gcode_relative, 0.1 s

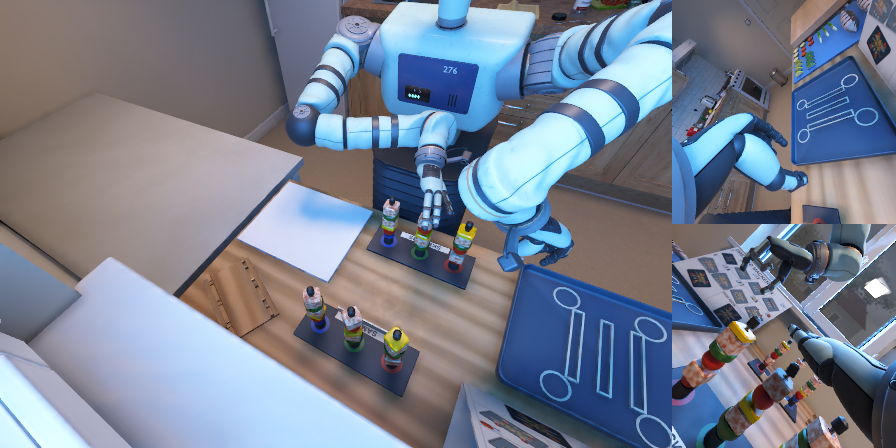R 423 118 130, 49 14 -86, 83 24 51, 25, tips 47 87 63, 22 121 81, 4 129 86. L 496 296 201, -4 -2 -100, 55 -84 0, 27, tips 13 -12 105, 13 -67 105, 5 -37 62. Base. Camera 857 199 634, -52 -38 -77, -51 86 -8

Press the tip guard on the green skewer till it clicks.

T1 G91 G1 X0.0 Y0.0 Z0.0 A0.0 B0.0 C0.0 S25.0
T2 G91 G1 X0.0 Y0.0 Z0.0 A0.0 B0.0 C0.0 S27.5
